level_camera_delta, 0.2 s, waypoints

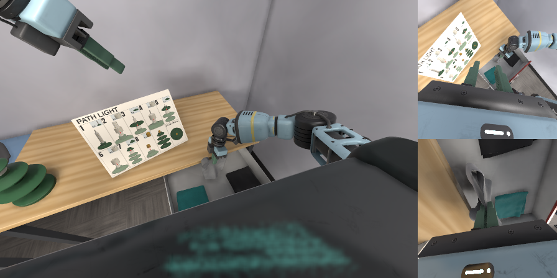R 26 610 386, -13 98 -18, 38 -12 -92, 3. L -206 115 311, 28 83 49, 87 1 -50, 35. Base. Head -17 49. Camera 1433, 0 75 66, 100 0 0

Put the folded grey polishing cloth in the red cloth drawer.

R500504498502500501497 L500500500500500500500 B500500500 E501499
